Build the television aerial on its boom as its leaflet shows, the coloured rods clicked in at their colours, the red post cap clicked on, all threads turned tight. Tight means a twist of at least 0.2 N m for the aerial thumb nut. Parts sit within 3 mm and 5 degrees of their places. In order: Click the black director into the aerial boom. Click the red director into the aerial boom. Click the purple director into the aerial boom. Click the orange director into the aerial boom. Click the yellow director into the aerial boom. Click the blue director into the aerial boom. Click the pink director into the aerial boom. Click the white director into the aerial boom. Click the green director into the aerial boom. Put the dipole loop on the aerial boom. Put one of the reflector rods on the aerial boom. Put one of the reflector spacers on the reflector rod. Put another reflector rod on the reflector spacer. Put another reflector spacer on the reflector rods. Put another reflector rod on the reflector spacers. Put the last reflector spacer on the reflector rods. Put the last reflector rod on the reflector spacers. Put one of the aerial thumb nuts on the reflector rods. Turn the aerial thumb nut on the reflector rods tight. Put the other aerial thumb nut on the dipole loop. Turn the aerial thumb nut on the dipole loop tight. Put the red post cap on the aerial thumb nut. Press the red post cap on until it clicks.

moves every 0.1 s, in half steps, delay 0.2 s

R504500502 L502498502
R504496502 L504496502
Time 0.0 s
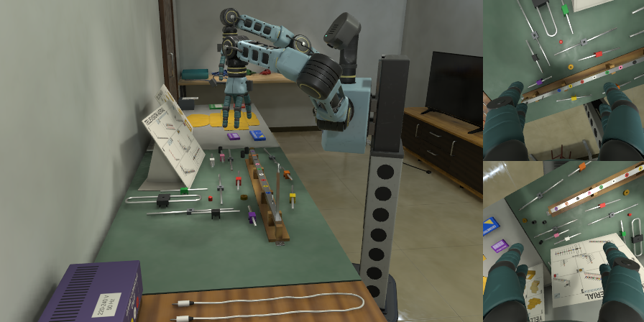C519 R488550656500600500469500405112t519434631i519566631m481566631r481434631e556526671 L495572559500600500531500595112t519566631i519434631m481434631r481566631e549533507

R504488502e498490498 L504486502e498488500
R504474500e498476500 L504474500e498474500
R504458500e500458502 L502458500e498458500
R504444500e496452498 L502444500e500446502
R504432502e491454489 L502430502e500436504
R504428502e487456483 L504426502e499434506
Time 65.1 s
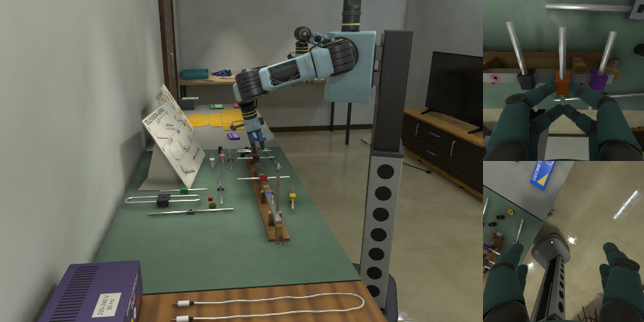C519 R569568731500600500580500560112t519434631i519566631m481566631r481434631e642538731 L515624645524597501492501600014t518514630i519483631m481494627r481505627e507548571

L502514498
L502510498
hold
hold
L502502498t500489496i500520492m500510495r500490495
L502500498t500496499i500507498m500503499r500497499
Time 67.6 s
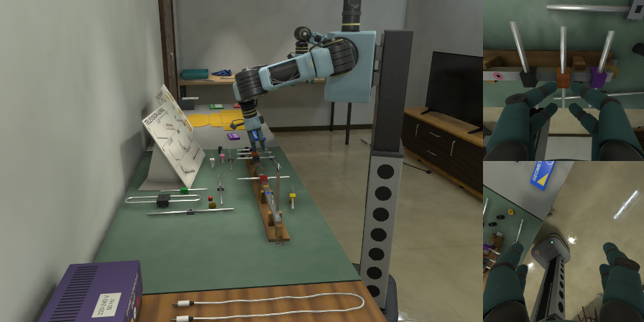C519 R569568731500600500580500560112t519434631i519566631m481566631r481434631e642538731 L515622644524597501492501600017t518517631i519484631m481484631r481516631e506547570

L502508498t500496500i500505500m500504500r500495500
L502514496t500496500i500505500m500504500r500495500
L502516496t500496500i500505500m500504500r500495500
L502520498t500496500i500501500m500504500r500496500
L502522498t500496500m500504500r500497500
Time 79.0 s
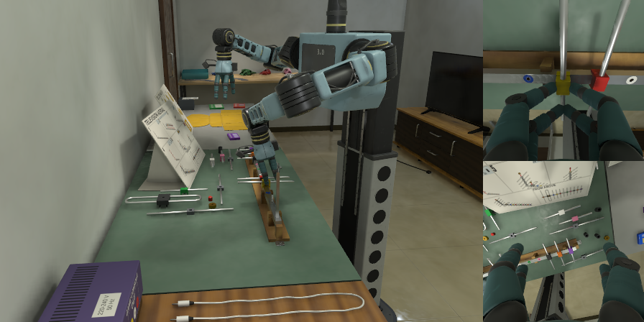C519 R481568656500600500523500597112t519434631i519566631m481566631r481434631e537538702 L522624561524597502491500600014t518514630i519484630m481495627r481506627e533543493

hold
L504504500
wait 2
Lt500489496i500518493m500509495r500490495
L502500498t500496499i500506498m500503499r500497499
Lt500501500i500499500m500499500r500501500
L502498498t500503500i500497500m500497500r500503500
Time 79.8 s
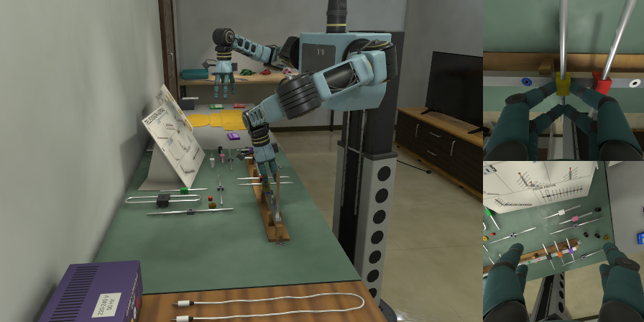C519 R481568656500600500523500597112t519434631i519566631m481566631r481434631e537538702 L522626561524597502491500600015t518514630i519484630m481494627r481506627e533544493

L502492498t500505500i500496500m500496500r500505500
L502484498
L502476498t500502500m500494501r500506501
L502474498t500501500i500500501m500492502r500507502
L500480498t500501500m500491502r500508502
Li500500501m500493502r500507502
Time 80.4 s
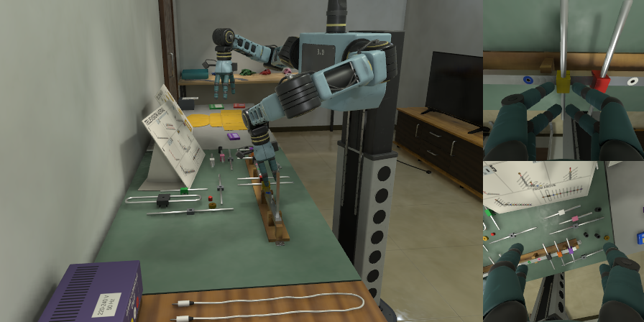C519 R481568656500600500523500597112t519434631i519566631m481566631r481434631e537538702 L522624561524597502491500600024t518520631i519479631m481489628r481512628e533543492

Lm500495502r500505502
hold
hold
Lt500496500i500507499m500504500r500496500
L504502498r500495500
Lm500505500r500495500
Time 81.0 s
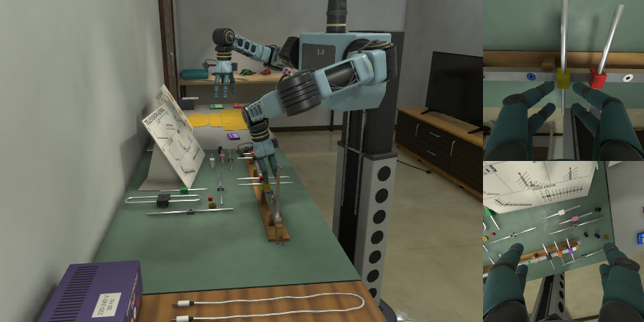C519 R481568656500600500523500597112t519434631i519566631m481566631r481434631e537538702 L522622560524597502491500600025t518521631i519479632m481479631r481521631e533542492

L502504498t500496500i500505500m500504500r500495500
Li500505500m500504500r500495500
L502504500t501496500m500505500r500495500
L504508500t501496500i500505500r500495500
L504514500i500505500m500504500r500495500
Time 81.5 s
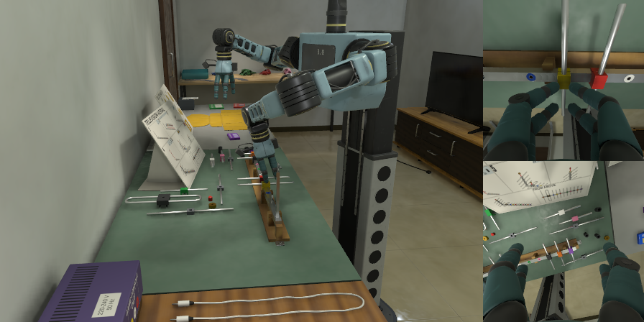C519 R481568656500600500523500597112t519434631i519566631m481566631r481434631e537538702 L522622560524597502491500600011t518515631i519487631m481485631r481514631e533542492

L504518498t500496500i500505500m500505500r500495500
L504520498t500496500i500499500r500495500
L504522498m500505500r500496500
Lt500496500m500504500
Lt500496501i500499501
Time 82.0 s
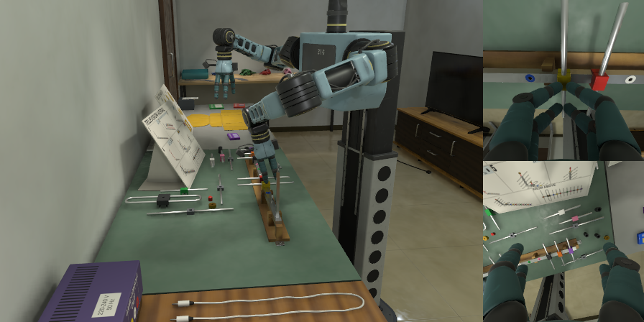C519 R482568656500600500523500597112t519434631i519566631m481566631r481434631e537538702 L522623560523597502491500600004t519511631i519491631m481492631r481507631e533543492

Li500499501
Lt500496500
Lt500496497i500508497m500510495r500490495
Rt500506500i500494500m500494500r500506500 L505518492t500493496i500512495m500514493r500486493
R498494498500506498500t500512500i500488500m500488500r500512500 L503508492t500501499i500504498m500504497r500496497
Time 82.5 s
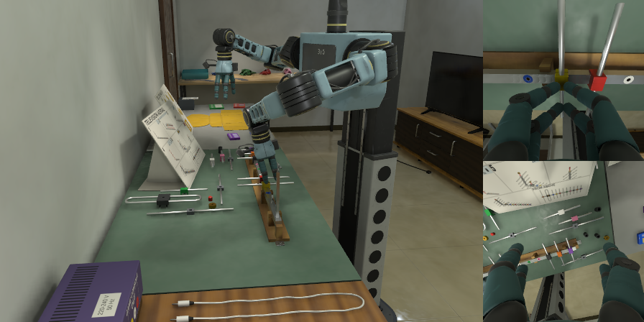C519 R482568656500600500523500597112t519434631i519566631m481566631r481434631e537538702 L522623561523597502491500600004t519508631i519488631m481493632r481507632e533543492

R496494502500512496500t500511500i500489500m500489500r500511500 L503496492t500514501i500489501m500486500r500514500
R491498511499526490500t500511500i500489500m500489500r500511500e494478501 L503478488t500524501i500479501m500474500r500526500
R488504519497542484500t500511500i500489500m500489500r500511500e496472504 L506456480500496498500t500525501i500476501m500475500r500525500
R481518533494560477500t500511500i500489500m500489500r500511500e492470501 L514436459500488502500i500485501
R474532544492574475500t500511500i500490500m500490500r500510500e490480499 L524426436498478504500t500505500i500494500
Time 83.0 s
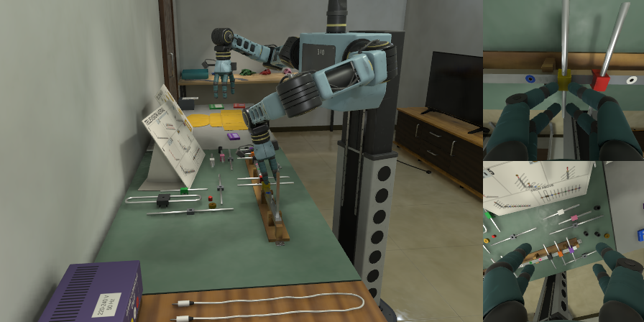C519 R481568657502600499529500596090t519447631i519554632m481554632r481446632e536537702 L522623560524597502491500600022t519519631i519481630m481484631r481516631e534543492

R465544553488584473500t500511500i500490500m500490500r500510500 L530422410497472506500m500497500
R461554561486588473500t500511500i500489500m500489500r500511500 L535422393497468508500
R456562566482590474500t500512500i500489500m500489500r500511500 L538424383497468508500t500499500
R456568570480590476500t500512499i500489499m500489499r500511499 L543428377495468508500
R455572574478590480500t500513499i500488499m500488499r500512499e500504500 L543430375496468506500
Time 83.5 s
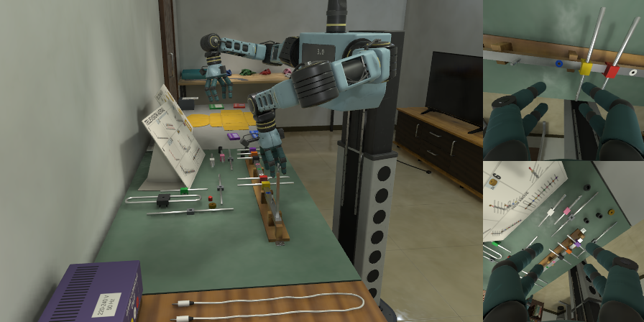C519 R475574665517598488569497572057t519465632i519538632m481538632r481462632e535534703 L525609547520598504478500598050t519534631i519467631m481467631r481533631e543534477

R455574576475590484500t500512500i500487500m500487500r500513500e498508498 L545432373496468506500e652462431
R455576576473590486500t500505500i500488500m500488500r500512500e498510498 L545434373496468506500
R455576576471590489500t500504500i500495500m500495500r500505500 L545436371496468506500
R455580574468592493500i500495500m500495500r500505500 L545438371494468505500
R455580574468592497500t500507498i500490497m500490497r500510497 L547438372494468505500
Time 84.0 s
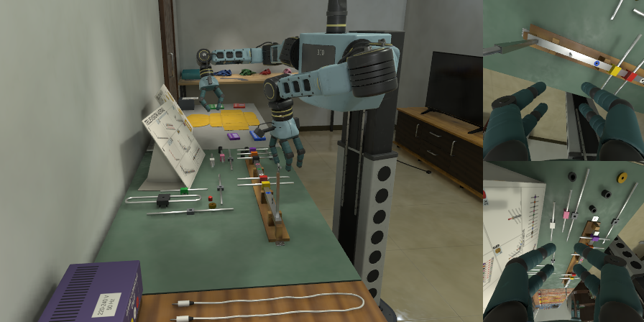C519 R466588678516591461597491521023t519482631i519521631m481521631r481479631e534534702 L532596523513599506457500590050t519533631i519467631m481467631r481533631e571525460

R455580574470592501500t500501500i500497500m500497500r500503500 L549438374494468505500
R455580574469592505500e490502497 L551436374494468505500
R456580570471592510500t500497501e488500497 L551436374492468503500
R458578569471592514500e484498497 L553436376492470503500
R458574565474590518500e474494496 L552438380492470503500
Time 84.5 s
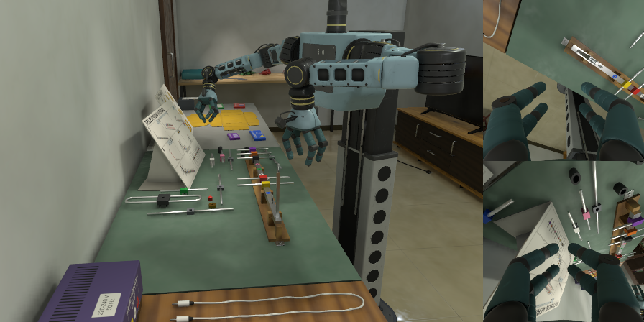C519 R457603692488579440592486464013t519485631i519514631m481514631r481485631e532535702 L540583499507600506439500579050t519533631i519467631m481467631r481533631e603526458

R460572563476588518500e461488489 L554440386494472503500
R463570557480588520500e451490484 L551444396494472503500
R465570551482586521500e450500480 L548452408494474501500
R469566537486576519500 L538468427494478501500
R474558522491562515500 L529482448494484501500
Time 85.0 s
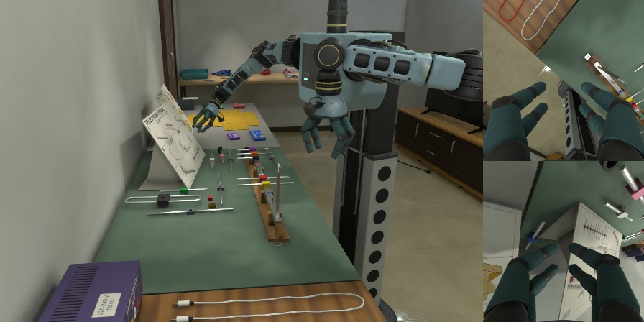C519 R447617703446563444559482421015t519484631i519516631m481516631r481484631e525533700 L550571476503600503424500566050t519533631i519467631m481467631r481533631e623530464

R477546506497540510500 L519494469496490500500
R483536492499522506500
R487522489 L507500493
hold
R498504496500502500500
